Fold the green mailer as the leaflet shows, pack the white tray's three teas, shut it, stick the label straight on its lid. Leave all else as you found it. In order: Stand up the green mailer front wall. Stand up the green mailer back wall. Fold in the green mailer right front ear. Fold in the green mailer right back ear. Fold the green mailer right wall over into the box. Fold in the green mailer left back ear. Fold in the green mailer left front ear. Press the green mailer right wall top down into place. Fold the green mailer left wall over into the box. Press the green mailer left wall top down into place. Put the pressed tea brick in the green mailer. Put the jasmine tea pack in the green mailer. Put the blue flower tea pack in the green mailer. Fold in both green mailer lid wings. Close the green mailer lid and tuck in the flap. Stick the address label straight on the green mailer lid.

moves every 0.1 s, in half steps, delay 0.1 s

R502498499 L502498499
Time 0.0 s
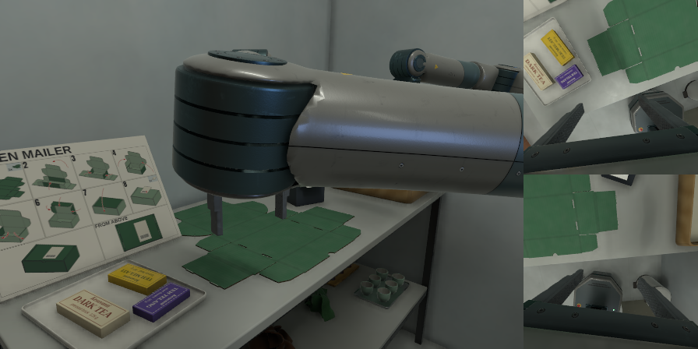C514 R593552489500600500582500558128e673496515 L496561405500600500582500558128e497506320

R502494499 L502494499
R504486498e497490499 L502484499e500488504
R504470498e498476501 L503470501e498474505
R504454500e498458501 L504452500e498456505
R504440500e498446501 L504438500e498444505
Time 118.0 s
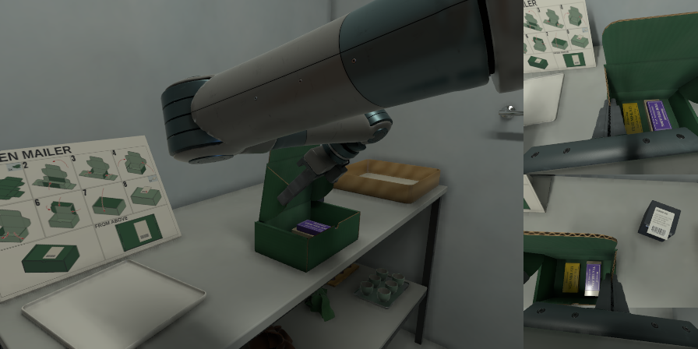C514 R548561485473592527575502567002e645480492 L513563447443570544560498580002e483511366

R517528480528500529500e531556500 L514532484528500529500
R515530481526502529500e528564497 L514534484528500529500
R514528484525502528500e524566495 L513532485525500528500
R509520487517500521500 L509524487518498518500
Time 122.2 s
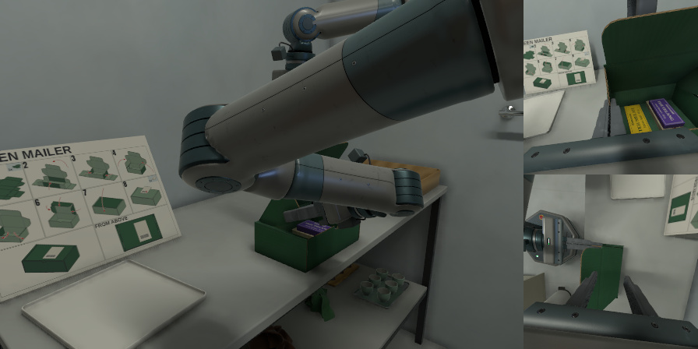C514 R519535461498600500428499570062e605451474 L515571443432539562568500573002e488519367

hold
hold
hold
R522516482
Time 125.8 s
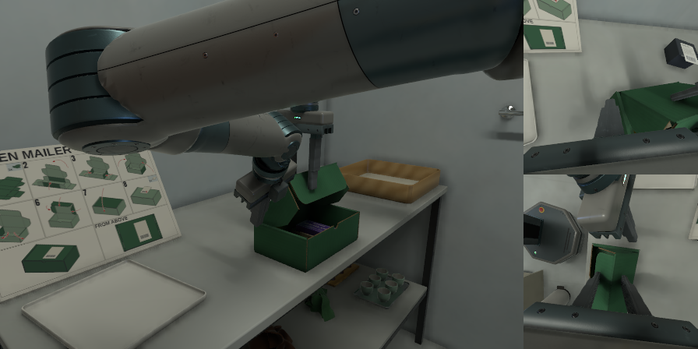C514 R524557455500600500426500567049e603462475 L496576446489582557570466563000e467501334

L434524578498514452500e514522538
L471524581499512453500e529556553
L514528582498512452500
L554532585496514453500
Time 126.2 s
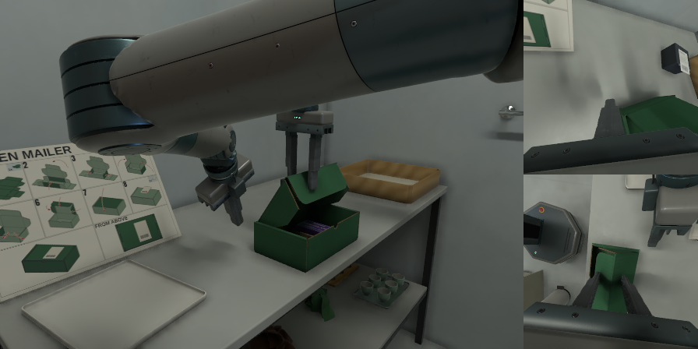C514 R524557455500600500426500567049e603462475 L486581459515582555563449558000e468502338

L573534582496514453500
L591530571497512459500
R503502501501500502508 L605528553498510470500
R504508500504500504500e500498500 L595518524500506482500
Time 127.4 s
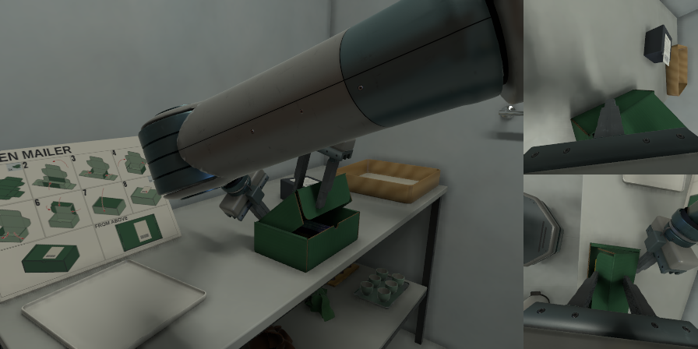C514 R528565452481597518429474565058e606460477 L508588473545574550550433554000e480518355

R514538488516500519500
R513534489514500515500
R513530489512500514500
R509522491
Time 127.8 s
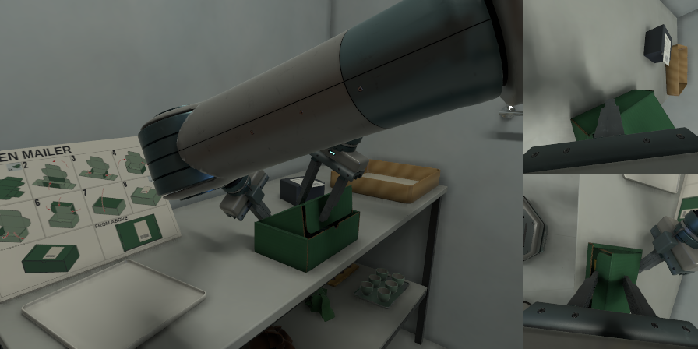C514 R530571450471592527432461562058e606462477 L508588473545574550550433554000e480518355

hold
hold
R501502497500500500500
hold
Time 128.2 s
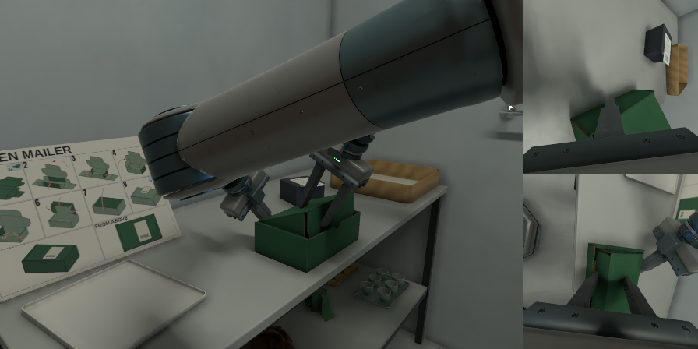C514 R531573449468590529433457561059e605465477 L508588473545574550550433554000e480518355

hold
R509502491489498487512
R518502482478498475524
R521504479470498468500
R521508476470498468500e496494497
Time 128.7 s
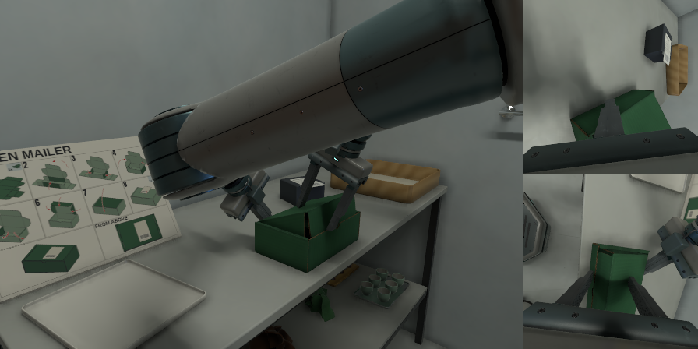C514 R532574448475594523430466563083e605464477 L508588472545574550550433554000e480518355

R519518479478498478500e491508496
R514528484
R511534490
R510536493
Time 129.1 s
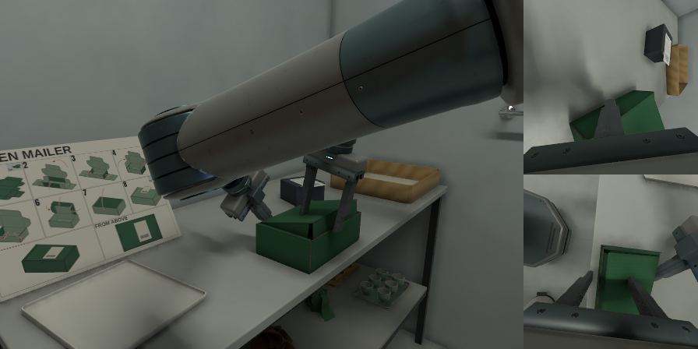C514 R535576445486598512426481565083e604463476 L508588472545574550550433554000e480518355

R506536495
R505534497
R504524498
R504506498501502502500 L501496497498502501500
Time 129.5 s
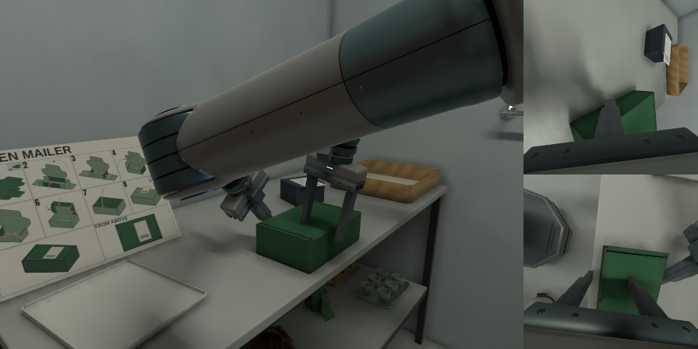C514 R535582445486598512426482565083e604468476 L508588472545574550550433554000e480518355

R511464499508506507500 L493486495499514507500
R518428509518508513500 L483476493501526515500e502474526
R523422546526512521500 L476466492502536521500
R527442589530512523500 L472462489503540523500
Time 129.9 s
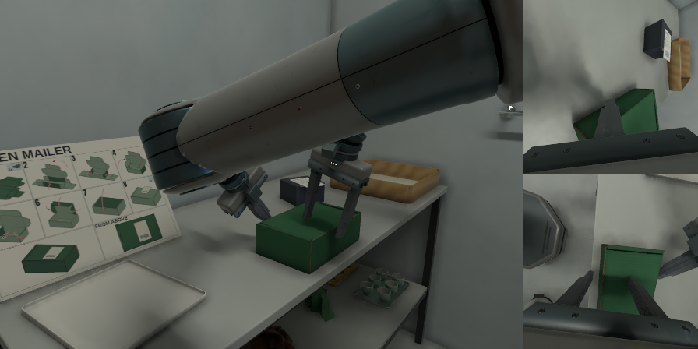C514 R536576446482597518429475566083e604465476 L506586472546576546558435550000e480517357

R529470624530514523500e560486530 L473462487501542524500
R530486639530514523500e577514542 L475462486501544524500
R528490645531514522500e583540546 L479460484502544526500
R530492644531514522500e588554545 L480458479502544526500
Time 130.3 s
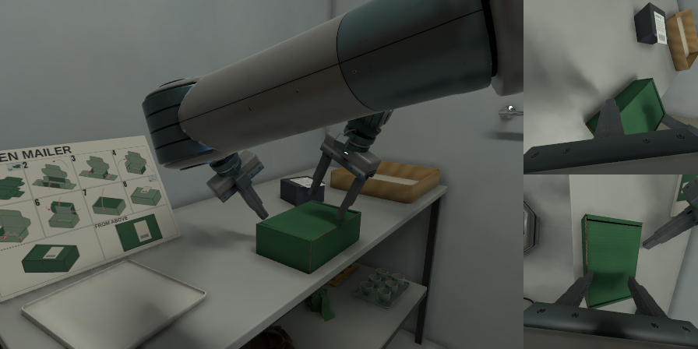C514 R540571465472589535439455565083e614461481 L502581470545582536575444534000e480510361

R529490642532512524500e593568543 L484456477504542525500
R530490644532512524500e589564536 L486456476503542523500
R530490644532514524500 L486458476501542524500
R530490644530514525500 L486458476501544524500
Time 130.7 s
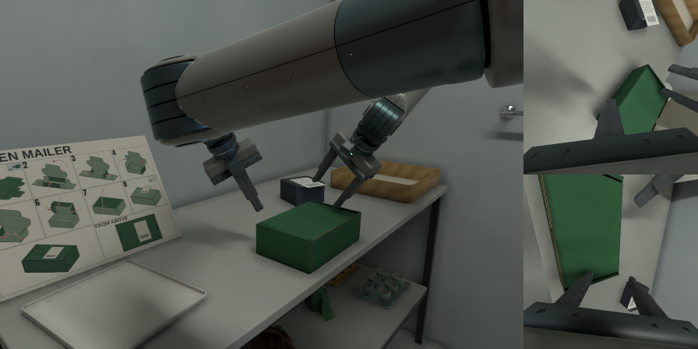C514 R545570488464578551450438560083e629470488 L499574466541587527588455513000e479504363

R529490642530514525500e574558519 L486458476501544524500e505476515
R529492642530512523500e577568515 L485458474501544524500e501456515
R527494643532512524500 L489460474501542524500
R527502643532514524462 L492464470502542526500
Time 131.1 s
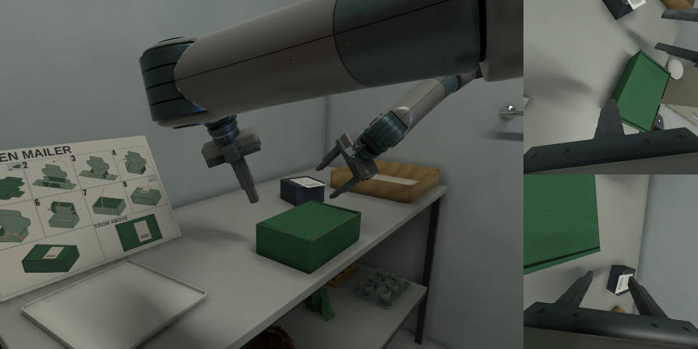C514 R549568511459564566464423552083e641478492 L496568463534592519594467491000e478498364

R523522639532514524500 L504472467502542526500
R514538625530512523500e510580493 L512482461501544524500
R508536588521508516500 L521488456501544524500
R503522546 L525490456503544523500
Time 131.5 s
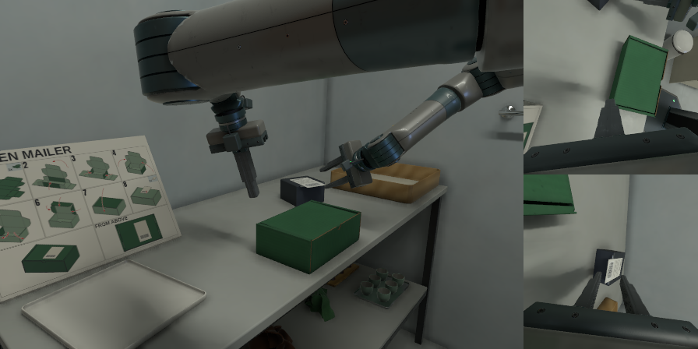C514 R552572533458546578478411540045e649490492 L497564458524596513593481468000e477491364

L527490455503542523500
L526490453503542523500
R501498497 L526492453501542524500
L524490459500542522500e496474496
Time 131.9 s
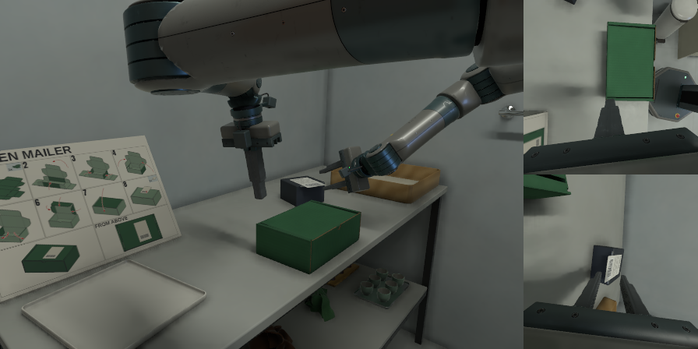C514 R552574537457542580480409537045e648494492 L501562451514599510584493447000e475488361

L519494470499530516500e499480503
L512496483500516509500
hold
hold
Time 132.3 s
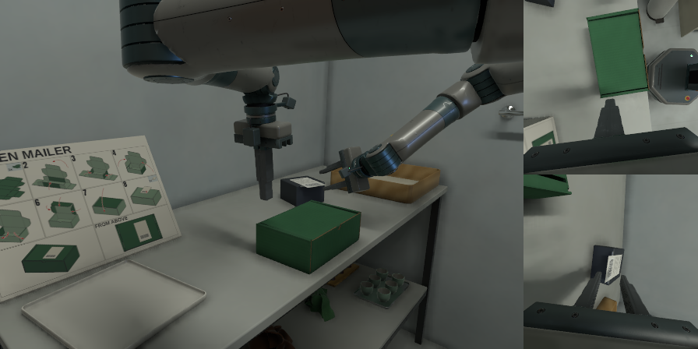C514 R552574537457542580480409538045e648494492 L503562447506599508575501434000e474484360

L501498497
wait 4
R501496497
hold
hold
R480506519
R465516538e457516490
R460520545e452518488
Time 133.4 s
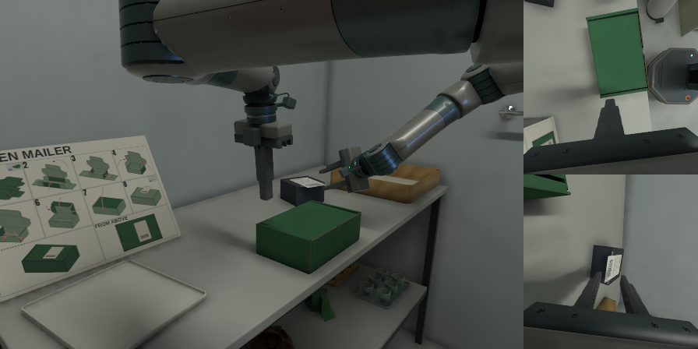C514 R552574537457542580480409538045e648494492 L503562447507599508575500434000e474484360

R470518538
R481514530
R488512524
R491506518
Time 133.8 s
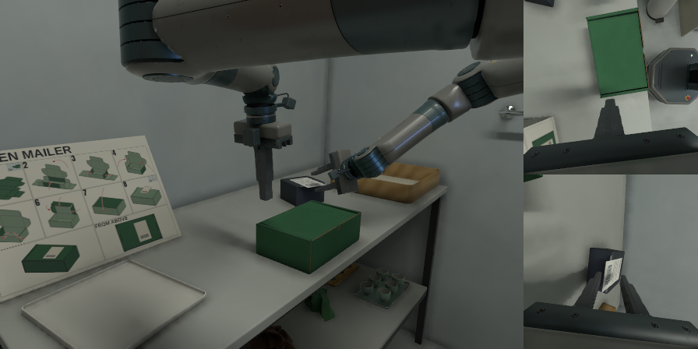C514 R546578544458542580480409538045e642497490 L503562447507599508575500434000e474484360

R496502509
hold
hold
R501496497500500500460
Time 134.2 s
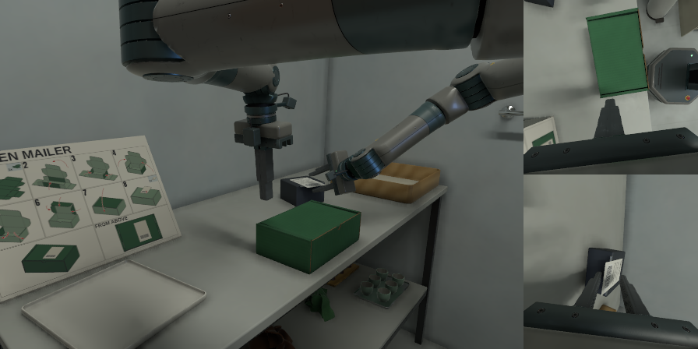C514 R545579547457542580480409538045e641498490 L503562447507599508575500434000e474484360

R501496497500500500460
R501498497500500500466
hold
R501494497
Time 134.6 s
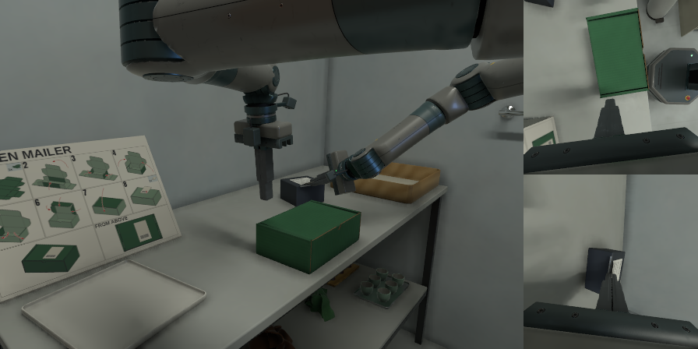C514 R545579547457542580480409538000e641498490 L503562447507599508575500434000e474484360

R504478491
R509460482
R512444476e513466509
R514436475e516458510
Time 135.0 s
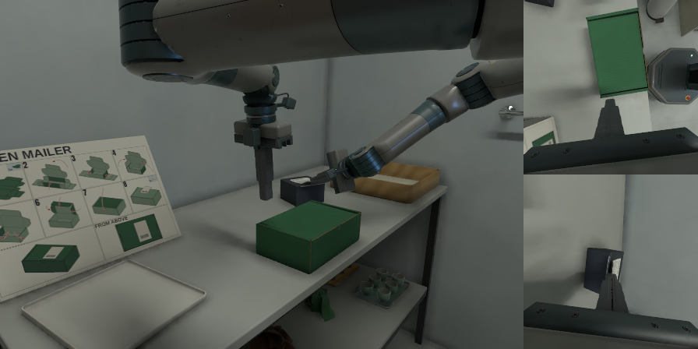C514 R545576545457542580480409538000e643495491 L503562447507599508575500434000e474484360

R512436476e513456509
R512438479
R510454484
hold
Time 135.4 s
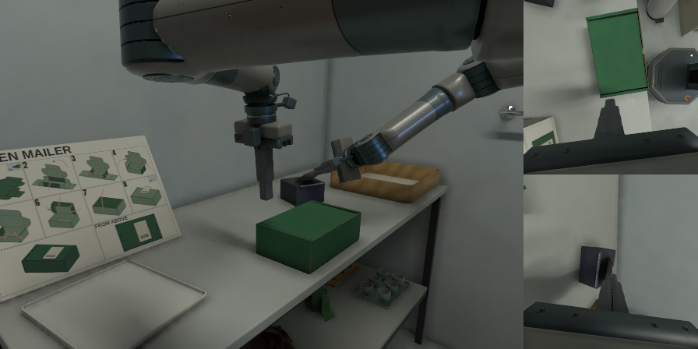C514 R547567542457542580480409538000e646489492 L503562447507599508575500434000e474484360

hold
hold
hold
R495482458503494501500
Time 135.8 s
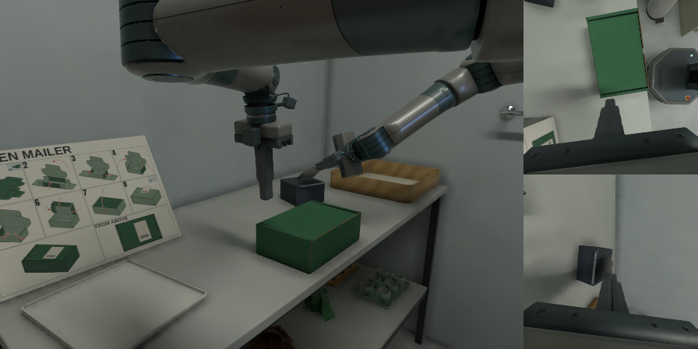C514 R548564541457543580480409538000e647487492 L503562447507599508575500434000e474484360

R490466418503486501500
R486456382500480500500e508476503
R485456371500478500500e508476503
R484470365500476500500e496486500
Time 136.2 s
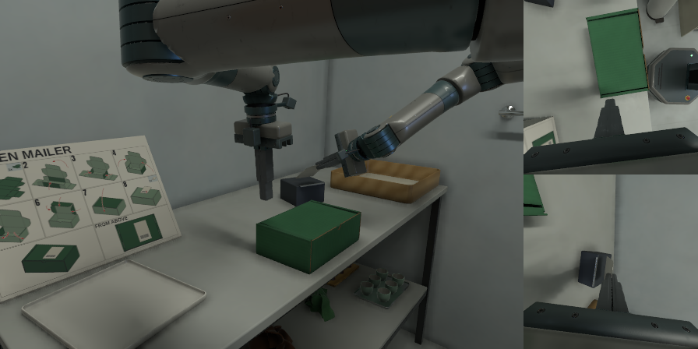C514 R546560531453542578478409536000e649486493 L503562447507599508575500434000e474484360

R482486361500476500500e488498499 L504500503
R482496361500476500500e479506497 L523502524
R481500360500476500500e470514495 L545504549
R484502360500476500500e468518494 L564504571500498500500
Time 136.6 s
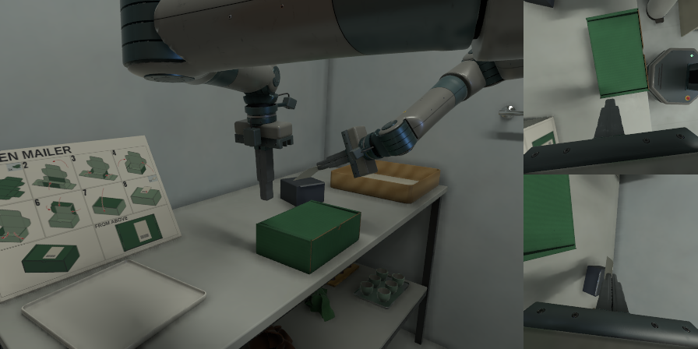C514 R544557510443542571474409533000e648484493 L504562447507599508575500434000e474484361

R484504360500476500500e462522492 L573506580
R484506360500478500500e455524491 L574508581
R484508360500480500500e444530486 L570506577501496502500
R482518361e429546480 L550504555
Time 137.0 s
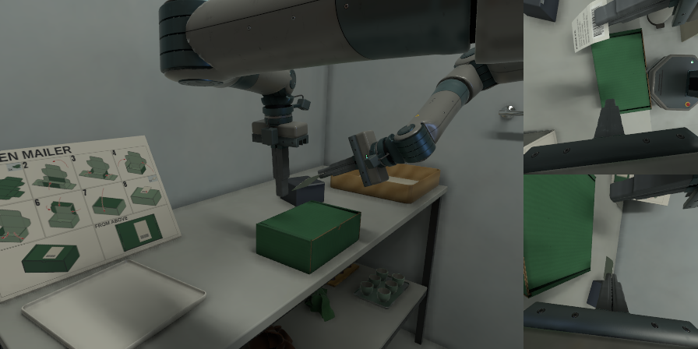C514 R541558488435542563470409529000e642487492 L515563460507599507576500435000e483485374

R484528369500492500500e421558472
R488522405e436550474 L511498508502500499500
R493512445e463528485
L501498497
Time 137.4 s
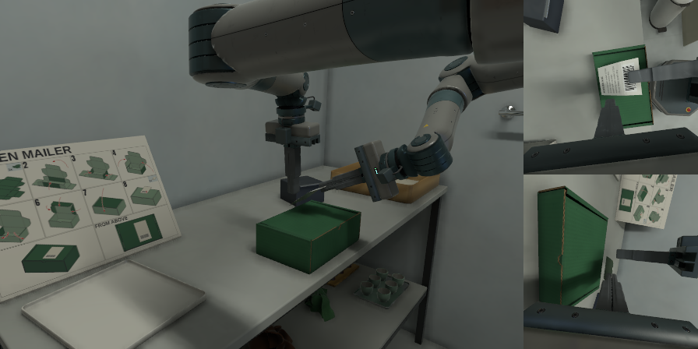C514 R539561467431542559468409528000e631494488 L521564467506600508577500436000e488486381

L502498499
hold
hold
hold
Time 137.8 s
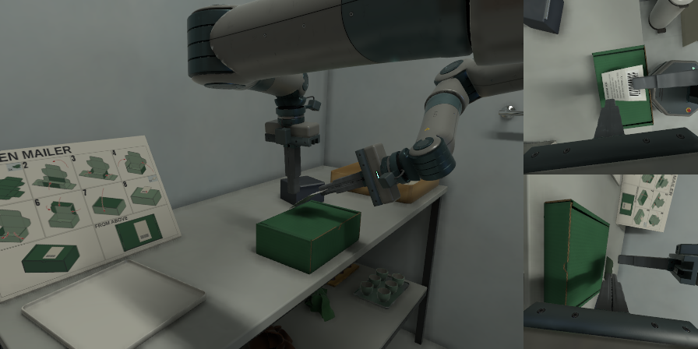C514 R538562465431542559468409527000e629496487 L521564467507599508576500435000e488486381

hold
hold
hold
R504512496 L513510509
R507528492 L525522519
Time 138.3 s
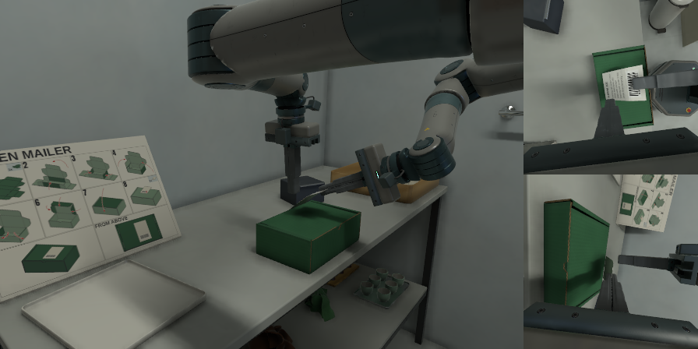C514 R538562465431542559468409527000e629496487 L521564467507599508576500435000e488486381

R515540486 L534538528
R520546481 L535546529
R521552480 L529552526
R518556482 L521554521
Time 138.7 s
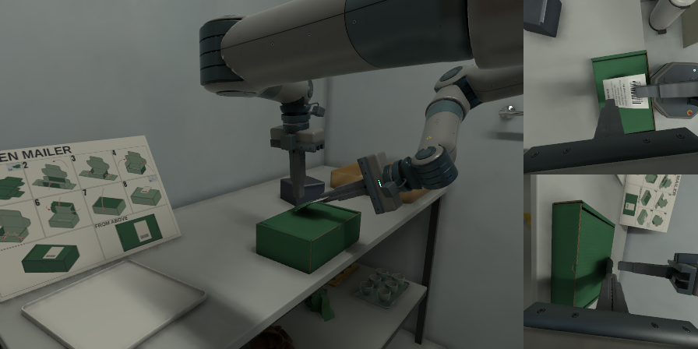C514 R540567464431542559468409527000e629500486 L525569471507599508576500435000e493490385

R512542487 L514548511
R505524493 L509540504
L503532501
L499528498
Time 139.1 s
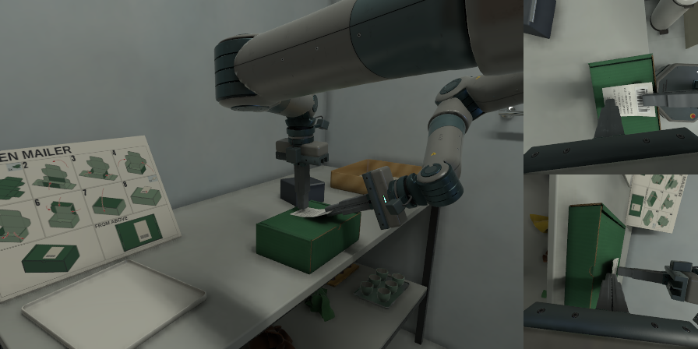C514 R542575462431542559468409527000e630507485 L528577474507599508576500435000e497495388

L501520497
R501498497500500500512
hold
hold
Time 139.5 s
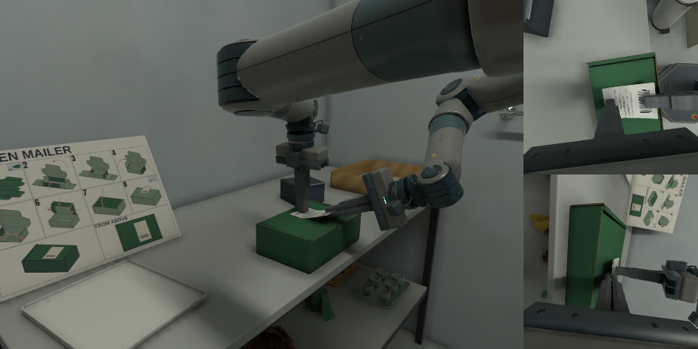C514 R542575462431542559468409527013e630507484 L528579474506599508576501435000e497496388

hold
R501498497 L501512497
R519486484 L501496497
R540472473e533518504 L505480493
